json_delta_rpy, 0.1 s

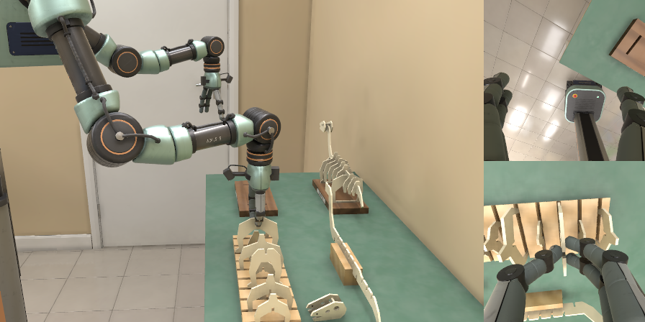R 463 -361 110, 3 7 -100, 43 90 7, 2, tips 0 -10 145, 12 8 147, -12 8 147. L 642 252 242, 0 0 -100, 0 -100 0, 126, tips 0 75 145, 12 -74 147, -12 -74 147. Base. Camera -58 -1193 568, 47 83 -30, 87 -49 1

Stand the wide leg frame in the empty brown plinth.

{"right": {"position": {"x": -0.2, "y": 0.5, "z": 0.9}, "grip": 0.00, "thumb": {"thumb_x": 0.0, "thumb_y": 4.6, "thumb_z": -2.7}, "index": {"index_x": 0.0, "index_y": -0.8, "index_z": -2.8}, "middle": {"middle_x": 0.0, "middle_y": -0.8, "middle_z": -2.8}}}
